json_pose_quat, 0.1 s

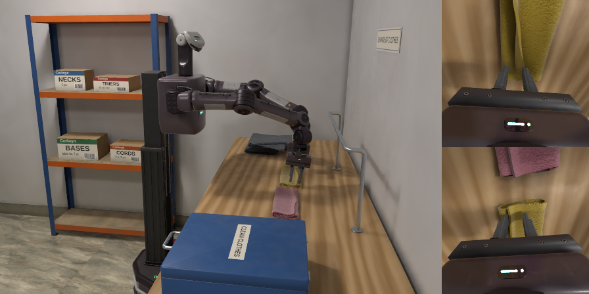R 606 -126 35, -12 0 -99, -99 1 12, 29. L 606 99 35, -11 0 -99, -99 0 11, 28. Base. Camera 596 -1942 674, -18 95 -26, 98 18 0
{"right": {"position": [0.606, -0.126, 0.035], "rotation": [0.042, 0.704, -0.708, -0.040], "gripper": 0.029}, "left": {"position": [0.606, 0.099, 0.035], "rotation": [0.039, 0.705, -0.708, -0.038], "gripper": 0.028}, "base": [0.000, 0.000, 0.000]}

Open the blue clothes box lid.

{"right": {"position": [0.616, -0.126, 0.036], "rotation": [0.020, 0.705, -0.709, -0.019]}, "left": {"position": [0.616, 0.099, 0.036], "rotation": [0.018, 0.707, -0.707, -0.017]}}
